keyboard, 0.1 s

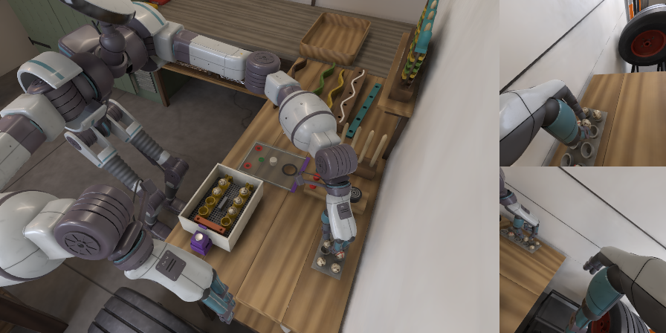R -116 597 171, -1 100 0, 90 1 -44, 119, tips 21 -14 152, 30 130 154, 6 130 155. L 220 802 364, -4 100 -1, -32 -1 95, 6, tips 21 -40 153, 24 -78 155, 9 -54 81. Base. Camera 880, -1 78 63, 100 2 0

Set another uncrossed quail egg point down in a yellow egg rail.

L> a10 r7 w1 x6
